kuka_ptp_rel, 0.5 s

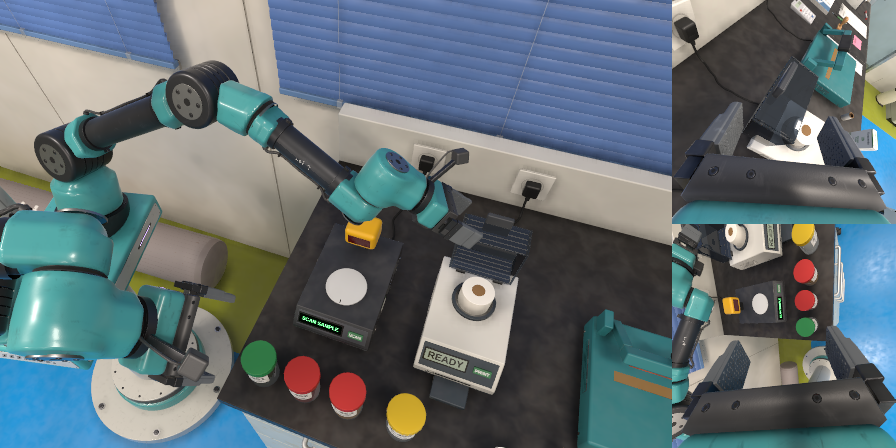R joints -7 6 101 -4 42 -164, 580 -297 365, 51 31 -80, -10 -90 -42, 94. L joints -16 59 62 -87 21 -87, 951 41 230, 86 -4 -51, 10 -96 25, 92. Camera 790 -511 932, -10 59 -80, 99 14 -2

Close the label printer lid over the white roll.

L: PTP_REL {A1 -0.35, A2 6.12, A3 -11.49, A4 13.09, A5 0.94, A6 -13.70}
